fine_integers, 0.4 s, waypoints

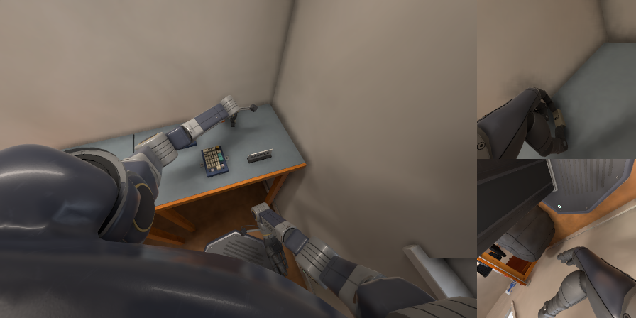R 108 -149 656, -73 -62 27, -19 -19 -96, 96, tips 15 -12 123, 21 106 124, 4 106 125, -13 107 122, -28 104 102. L 668 263 802, 5 2 -100, -91 -41 -6, 19, tips 17 -22 107, 18 -69 108, 6 -44 67, -10 -41 59, -21 -41 54. Base. Camera 97 24 1438, 48 18 -86, 34 -94 0
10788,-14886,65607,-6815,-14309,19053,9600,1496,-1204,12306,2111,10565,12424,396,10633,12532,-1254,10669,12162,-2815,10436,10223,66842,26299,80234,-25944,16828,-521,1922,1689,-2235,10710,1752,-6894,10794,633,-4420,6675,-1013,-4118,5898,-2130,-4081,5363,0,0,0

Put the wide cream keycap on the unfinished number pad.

10780,-14859,65622,-6814,-14311,19051,9600,1492,-1200,12307,2113,10562,12425,393,10631,12533,-1256,10666,12164,-2816,10434,10224,57990,25679,83562,-22076,21745,-669,409,1631,-2498,10575,1812,-6448,10642,640,-4442,6642,-1057,-4152,5865,-2094,-4094,5325,-1,5,3
